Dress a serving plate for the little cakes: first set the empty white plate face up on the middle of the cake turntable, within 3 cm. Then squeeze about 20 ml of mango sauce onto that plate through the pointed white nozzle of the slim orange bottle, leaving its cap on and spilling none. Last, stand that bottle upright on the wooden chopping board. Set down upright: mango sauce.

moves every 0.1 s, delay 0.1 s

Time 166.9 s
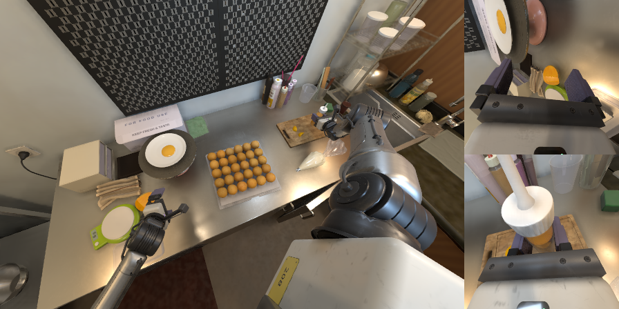C560 R628676419480530593598500521036e608598336 L431657286485567573514574435094e410623176 E448561

R499505500
R500509500
R500513500
R500515500
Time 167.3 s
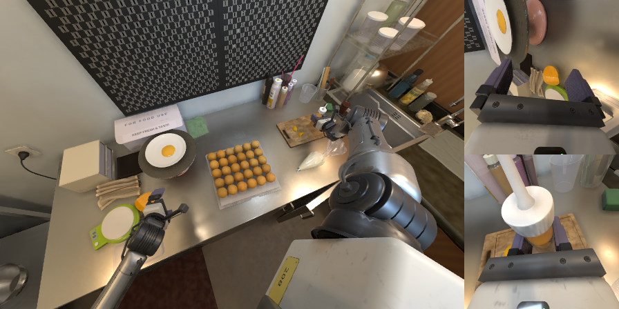C560 R627678419480530593598500521036e607600335 L431657286485567573514574435094e410623176 E448561

R500513500
R500510500
R501507500
R500506500500500500524
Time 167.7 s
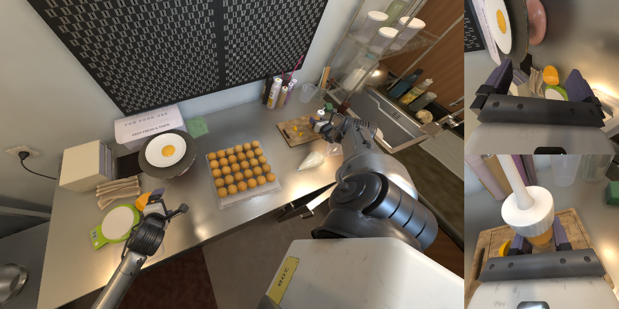C560 R627684419480530593598500521036e604610332 L431657286485567573514574435094e410623176 E448561

hold
hold
hold
hold
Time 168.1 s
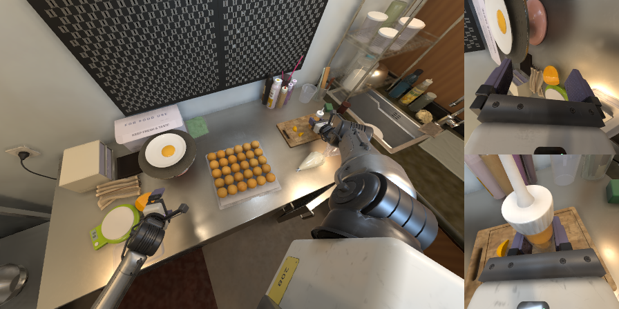C560 R627685419480529593598500521045e603612331 L431657286485567573514574435094e410623176 E448561

hold
hold
hold
hold
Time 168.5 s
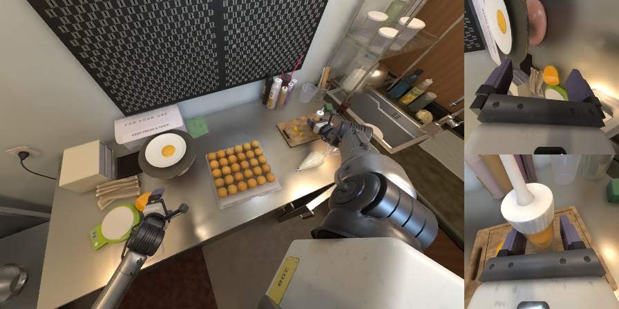C560 R627685419480530593598500521060e603612331 L431657286485567573514574435094e410623176 E448561

hold
R502498495500500500503
R503496487500500500511
R505493478
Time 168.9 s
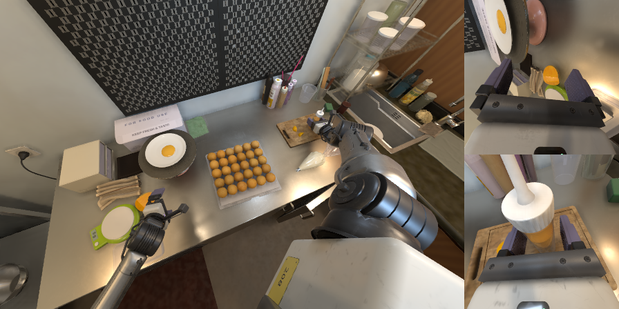C560 R628685418480530593598500521060e605608333 L431657286485567573514574435094e410623176 E448561

R507490471498500500520
R508484467494500499500
R508478466489500497510
R507474468485500497500
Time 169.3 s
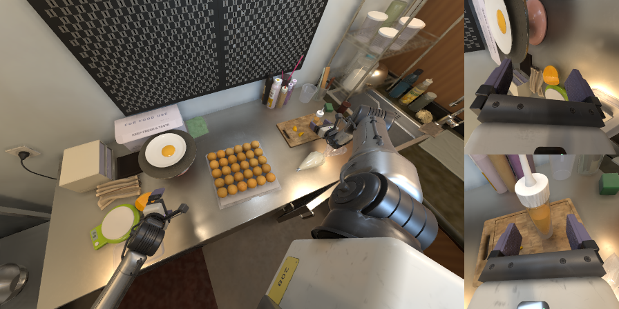C560 R630681407481533592598500520080e611594335 L431657286485567573514574435094e410623176 E448561

R506473471483499497505
R505474474483499497500
R505477477484499496500
R504484483488500497500
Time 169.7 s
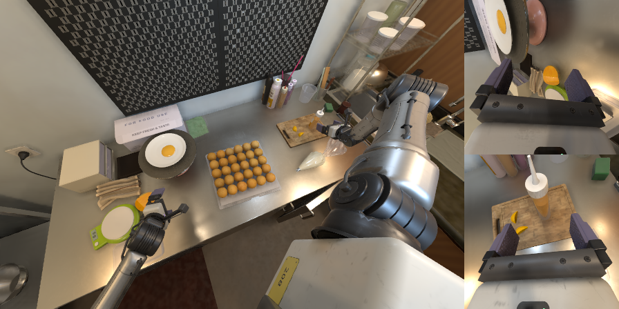C560 R633669394483554582598500520092e618569334 L431657286485567573514574435094e410623176 E448561

R503490489493500499500
hold
hold
R500500500499500500500
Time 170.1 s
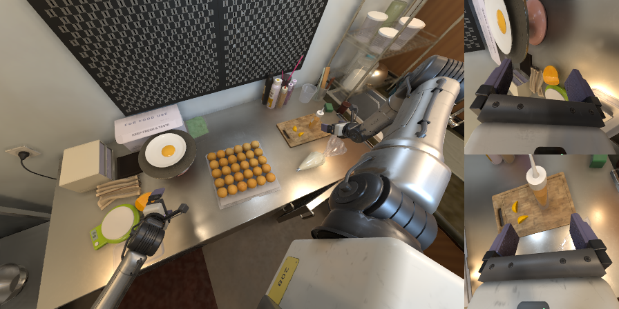C560 R634664389484564576598500520092e620559332 L431657286485567573514574435094e410623176 E448561

hold
hold
hold
hold
